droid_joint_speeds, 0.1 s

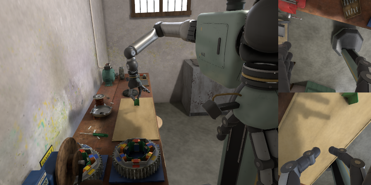R joints 101 75 -125 109 -70 -6 -90, 387 -457 141, -7 -5 -100, -85 -53 8, 16, tips 0 -18 145, 23 102 129, 0 16 146, -23 103 129. L joints 18 137 -21 135 -57 32 -142, 302 449 400, 0 0 -100, 0 -100 0, 126, tips 0 76 145, 23 -74 147, 0 -74 147, -23 -74 147. Torso joints 814. Base. Camera 529 684 649, -13 -92 -38, -99 16 -4

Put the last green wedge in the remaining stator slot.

[0.00, 0.31, 0.02, -0.43, -0.09, 0.01, -1.07, 0.87, 0.000, 0.000, 0.000, 0.000, 0.000, 0.000, 0.000, 0.000, 0.000, 0.000, 0.000, 0.000, -0.01, 0.00, 0.00, -0.01, 0.00, 0.00, 0.00, 0.00, 0.000, 0.000, 0.000, 0.000, 0.000, 0.000, 0.000, 0.000, 0.000, 0.000, 0.000, 0.000, 0.000, 0.000, 0.000, 0.00]
